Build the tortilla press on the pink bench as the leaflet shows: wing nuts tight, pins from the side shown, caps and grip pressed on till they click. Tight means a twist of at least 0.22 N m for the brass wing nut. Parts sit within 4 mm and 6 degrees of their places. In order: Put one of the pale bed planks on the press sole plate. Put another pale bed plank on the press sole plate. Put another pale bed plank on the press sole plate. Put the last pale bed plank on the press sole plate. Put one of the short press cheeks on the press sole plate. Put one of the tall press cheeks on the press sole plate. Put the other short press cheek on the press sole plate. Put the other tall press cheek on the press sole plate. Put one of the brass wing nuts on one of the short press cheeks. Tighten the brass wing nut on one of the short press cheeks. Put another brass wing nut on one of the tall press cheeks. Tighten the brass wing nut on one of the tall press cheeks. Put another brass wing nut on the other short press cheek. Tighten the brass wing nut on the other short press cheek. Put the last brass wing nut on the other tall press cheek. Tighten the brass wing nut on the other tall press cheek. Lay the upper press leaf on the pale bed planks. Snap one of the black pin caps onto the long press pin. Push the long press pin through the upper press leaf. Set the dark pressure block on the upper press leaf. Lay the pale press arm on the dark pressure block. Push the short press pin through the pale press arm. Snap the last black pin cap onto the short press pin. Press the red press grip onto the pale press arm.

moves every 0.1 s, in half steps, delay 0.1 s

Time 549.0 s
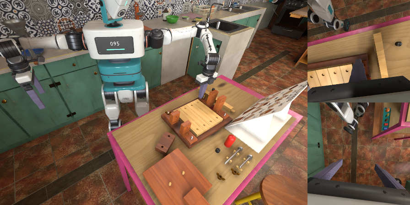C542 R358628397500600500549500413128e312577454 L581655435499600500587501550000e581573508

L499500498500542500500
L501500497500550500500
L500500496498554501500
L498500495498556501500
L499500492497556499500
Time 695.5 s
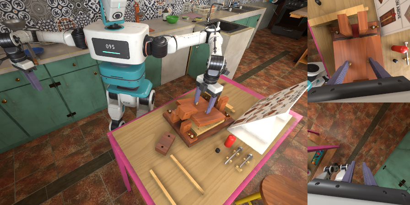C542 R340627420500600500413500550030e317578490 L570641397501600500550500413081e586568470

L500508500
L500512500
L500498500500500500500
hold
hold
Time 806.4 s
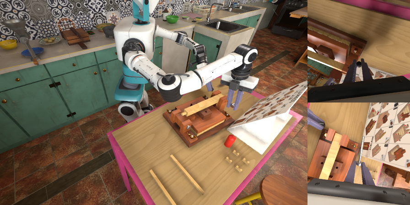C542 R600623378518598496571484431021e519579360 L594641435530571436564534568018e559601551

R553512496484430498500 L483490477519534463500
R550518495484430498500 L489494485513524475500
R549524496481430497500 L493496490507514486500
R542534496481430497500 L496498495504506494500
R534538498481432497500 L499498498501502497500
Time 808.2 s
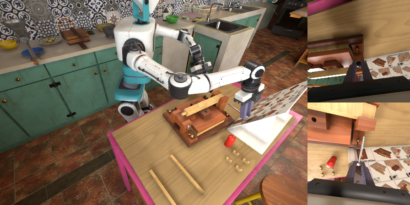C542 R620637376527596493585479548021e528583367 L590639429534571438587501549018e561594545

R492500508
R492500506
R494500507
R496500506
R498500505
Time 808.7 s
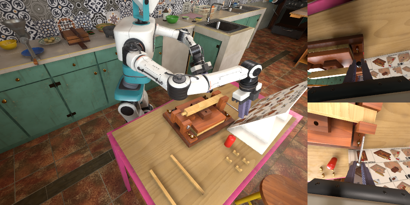C542 R618637378527596493585479548021e527583366 L590639429534571438587501549018e561594545

hold
R497500503
R498500505
hold
R499498503
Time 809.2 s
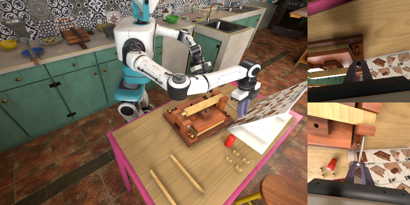C542 R618637379527596493585479548021e527583366 L590639429534571438587501549018e561594545

R499498503
R499498503
R497500503
R497500503
R497500503
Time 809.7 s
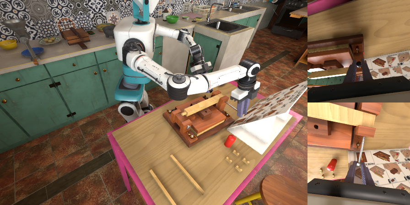C542 R617637380527596493585479548021e527583366 L590639429534571438587501549018e561594545

R496500506
R495500509
R493500510
R493500510
R493500510
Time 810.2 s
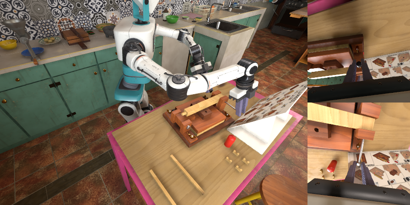C542 R616637382528596493585479548021e526583366 L590639429534571438587501549018e561594545

R493498510
R493498510
R495500509
R495500509
R494500511
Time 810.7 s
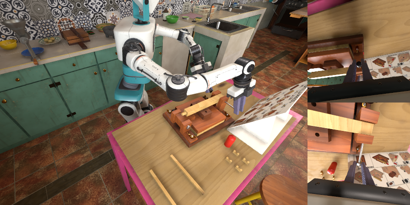C542 R615637385527596493585479548021e526583365 L590639429534571438587501549018e561594545

R494500511
R493500510
R493500510
R493498510
R493498510
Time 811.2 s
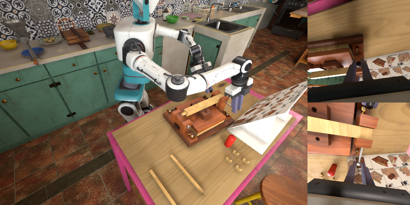C542 R613637388528596493585479548021e525583365 L590639429534571438587501549018e561594545

R493500510
R493500510
R493500510
R493500510
R493500510
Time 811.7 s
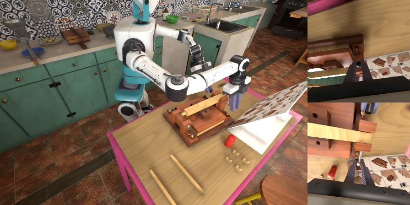C542 R612637390528596493585479548021e525583365 L590639429534571438587501549018e561594545

R493500510
R493500510
R493500510
R493500510
R493498510
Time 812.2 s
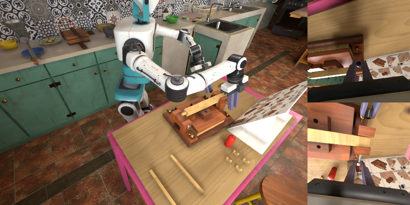C542 R610637393528596493585479548021e525584365 L590639429534571438587501549018e561594545

R493498510
R493498510
R492500512
R491500510
R493500510
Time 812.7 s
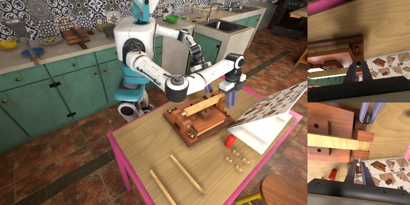C542 R609637396528596493585479548021e525584365 L590639429534571438587501549018e561594545

R493500510
R493498510
R493498510
R493498510
R493498510
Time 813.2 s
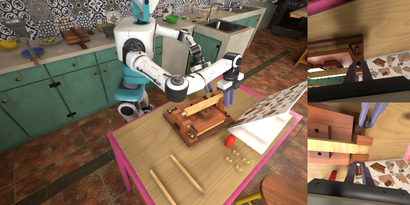C542 R607637398527596493585479548021e525584365 L591639429534571438587501549018e561594545

R494498507
R495498504
hold
R496498502
hold
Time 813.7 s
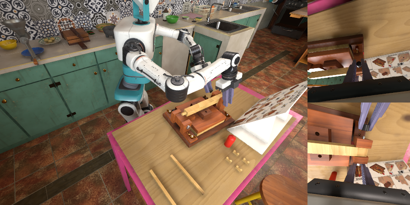C542 R606637400528596493585479548021e525584365 L591639429534571438587501549018e561594545

R498498501
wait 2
L499500498
L502500495
L503498492
L503498492
L503498492
L503500492
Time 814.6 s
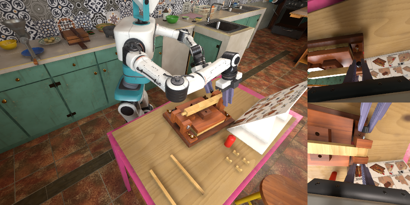C542 R606637400528596493585479548021e525584365 L591639427534571438587501549018e561594544

L503500492e501492488
L503500492
L506498493
L506498493
L504498494
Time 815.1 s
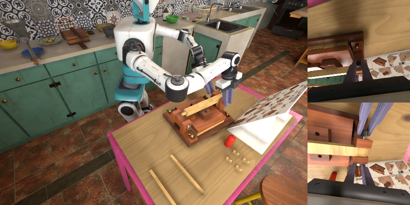C542 R606637400528596493585479548021e525584365 L592639425534571438587501549018e561593542

hold
L500498500499500498500
hold
hold
R496498502 L499498498
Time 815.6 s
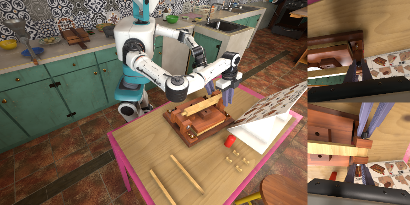C542 R606637400527596494585479548021e525584365 L593639424534571438587500549018e561593541

R497498503 L501498497
R495498504 L502498495
R494498507 L502498495
L502498495
R493498510 L504498494
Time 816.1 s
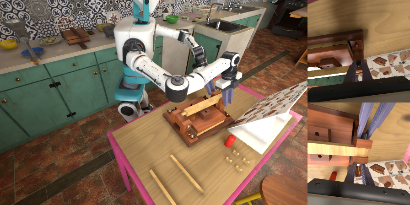C542 R606637400528596493585479548021e525584365 L593639424534571438587500549018e561593540

R493498510501498502500 L505498491
L506498489
hold
hold
L508498488
R492498512 L507498486
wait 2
R490498513 L508498483
L510498483
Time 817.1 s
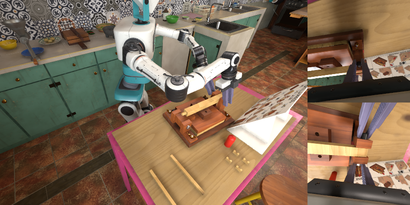C542 R606637400528596493585479548021e525584365 L593639424534572439587500549018e561593539

L510498483
hold
hold
R494498507 L505498491
R496498502 L500498500
R498498501 L494498507
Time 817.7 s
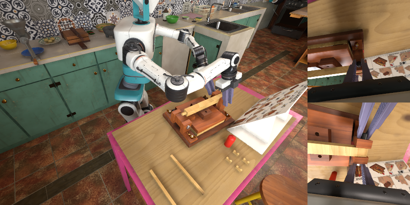C542 R606637400528596493585479548021e525584365 L593639423534571439587500549018e561593540

L489498516
L487500521
L488500518
L489500516
L491500515
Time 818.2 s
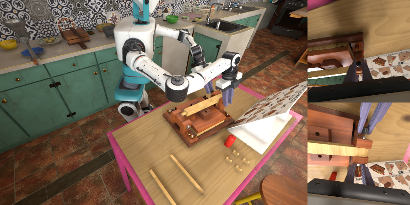C542 R606637400527596494585479548021e525584365 L591639427535570438587500549018e561594544

L495500509
L497500503
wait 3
R498498501500500500510
R498498501500500500507
hold
hold
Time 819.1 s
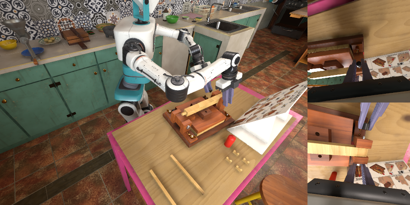C542 R606637400527596493585479548021e525584365 L590639429535570438587500549018e561594546

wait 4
R498500501
hold
R500500500
R501500497
R502500495
